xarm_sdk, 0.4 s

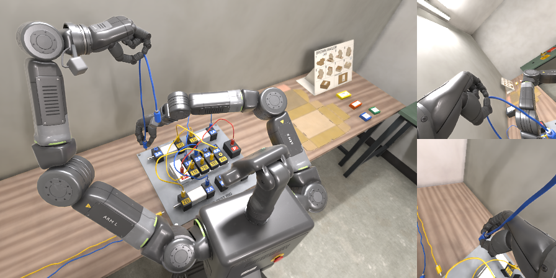R 427 213 1135, -18 19 -97, 78 62 -2, 8, tips 16 35 124, 24 60 125, 6 57 125, -10 41 57, -22 41 52. L 397 187 1511, 16 -63 -76, -19 73 -65, 0, tips 17 -38 107, 19 -52 109, 7 -45 63, -10 -43 56, -22 -42 51. Base. Camera -171 291 1863, 56 -32 -76, -39 -92 10
right.set_servo_cartesian([426.8, 212.9, 1134.7, -178.8, -15.1, 128.2])
right.set_gripper_position(71)
right.move_thumb(15.5, 35.4, 124.4)
right.move_index(23.5, 59.6, 125.3)
right.move_middle(5.6, 57.4, 125.4)
right.move_ring(-9.8, 41.1, 57.1)
right.move_little(-21.7, 40.7, 51.5)
left.set_servo_cartesian([396.7, 186.7, 1510.6, -139.4, -0.1, -165.2])
left.set_gripper_position(0)
left.move_thumb(17.4, -38.0, 107.1)
left.move_index(19.0, -51.9, 108.5)
left.move_middle(6.7, -45.1, 62.6)
left.move_ring(-10.0, -43.1, 55.9)
left.move_little(-21.9, -42.1, 51.2)
base.move(0.0, 0.0, 0.0)

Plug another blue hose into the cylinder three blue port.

right.set_servo_cartesian([505.1, 178.6, 1124.7, -181.5, -13.2, 127.4])
right.set_gripper_position(0)
right.move_thumb(16.6, 56.0, 116.4)
right.move_index(21.4, 47.7, 121.3)
right.move_middle(5.5, 48.0, 120.9)
right.move_ring(-9.8, 42.1, 56.1)
right.move_little(-21.3, 40.7, 51.3)
left.set_servo_cartesian([465.4, 177.4, 1490.2, -146.8, -1.8, -156.5])
left.move_thumb(18.3, -47.4, 102.0)
left.move_index(21.0, -42.9, 102.6)
left.move_middle(6.7, -44.9, 63.2)
left.move_ring(-10.2, -43.4, 55.8)
left.move_little(-21.6, -42.1, 51.2)
base.move(0.1, -0.1, 0.0)
